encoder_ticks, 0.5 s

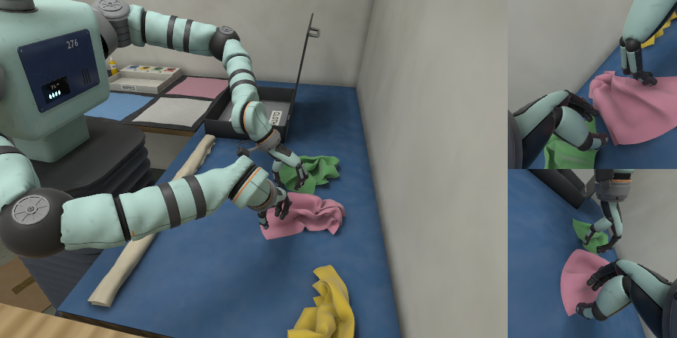R joints 62 33 -55 71 92 -59 -7, 580 -50 44, 2 3 -100, 47 88 4, 32, tips 13 17 104, 18 62 105, 3 62 105. L joints 80 37 -89 85 58 -69 106, 595 79 48, 5 0 -100, -100 -2 -5, 32, tips 13 -17 104, 18 -61 105, 3 -62 105. Torso joints 255. Base. Camera 662 -528 527, -21 79 -58, 97 25 0
2750,2418,1427,2860,3097,1379,1969,32,13,17,104,18,62,105,3,62,105,2963,2468,1040,3011,2709,1258,3252,32,13,-17,104,18,-61,105,3,-62,105,255,0,0,2048

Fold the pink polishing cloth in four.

2741,2375,1431,2781,3114,1392,1879,33,13,16,104,18,62,105,3,62,105,2928,2420,1036,2947,2660,1246,3306,32,13,-17,104,18,-61,105,3,-62,105,255,0,0,2048
